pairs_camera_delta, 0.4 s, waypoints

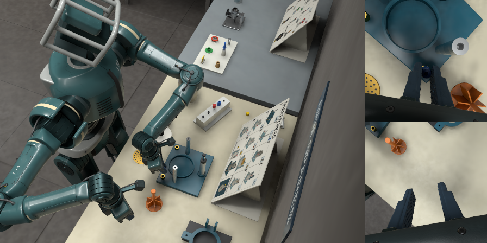R -170 270 1204, 19 48 86, 54 68 -50, 36. L -75 184 1558, 31 54 78, 14 79 -60, 14. Base. Camera 2294, 3 -61 -79

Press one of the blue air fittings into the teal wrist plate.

R: position x=+0 y=+0 z=+0 rotation rx=+0.3 ry=-0.2 rz=-0.5 | L: position x=+0 y=+0 z=+2 rotation rx=-0.1 ry=-0.1 rz=+0.0 grip=-14 | base forward=+0 left=+0 turn_left=+0.0
